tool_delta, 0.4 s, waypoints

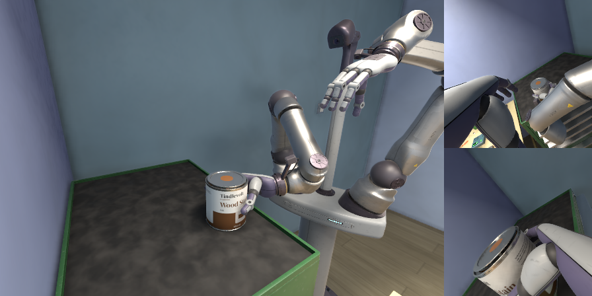R 12 284 475, -70 22 -68, -69 0 72, 106, tips 16 -14 134, 29 117 136, 5 118 136, -18 119 132. L 311 54 529, -21 98 1, 83 18 53, 106, tips 17 20 132, 29 -123 132, 6 -124 133, -18 -124 129. Camera 343, 0 29 96, 100 -1 0

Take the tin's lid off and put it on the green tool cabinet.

R500500500500500500481t501523505i499488503m500492501r501494502 L501500500499500500500t500500500i500500501m500500500r500500500
